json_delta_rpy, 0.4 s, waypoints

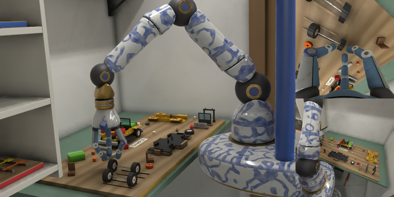R 454 272 73, 0 1 -100, 100 -1 0, 25, tips 0 -33 146, 12 7 146, -12 7 146. Base. Camera -203 1212 471, 46 -86 -20, -89 -46 -6

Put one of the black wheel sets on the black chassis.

{"arm": {"position": {"x": 0.5, "y": 1.3, "z": -19.3}, "rotation": {"roll": 0.5, "pitch": -0.2, "yaw": 0.5}, "thumb": {"thumb_x": 0.0, "thumb_y": -0.1, "thumb_z": 0.0}, "index": {"index_x": 0.1, "index_y": 0.5, "index_z": 0.0}, "middle": {"middle_x": -0.1, "middle_y": 0.5, "middle_z": 0.0}}, "base": {"forward": 0.1, "left": 0.1, "turn_left": 0.0}}
